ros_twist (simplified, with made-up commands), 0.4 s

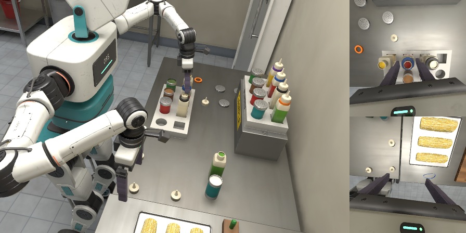R 360 -345 1057, 0 0 -100, 0 -100 0, 128. L 426 290 984, 13 3 -99, 19 -98 0, 57. Base. Camera 526 -849 1780, -9 75 -66, 97 21 11

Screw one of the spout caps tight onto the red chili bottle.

right_twist: {linear: {x: 0.000, y: 0.000, z: 0.000}, angular: {x: 0.00, y: 0.00, z: 0.00}}
right_gripper: {position: 0.128}
left_twist: {linear: {x: -0.003, y: -0.004, z: 0.030}, angular: {x: -0.01, y: -0.01, z: 0.01}}
left_gripper: {position: 0.057}
cmd_vel: {linear: {x: 0.000, y: 0.000}, angular: {z: 0.000}}
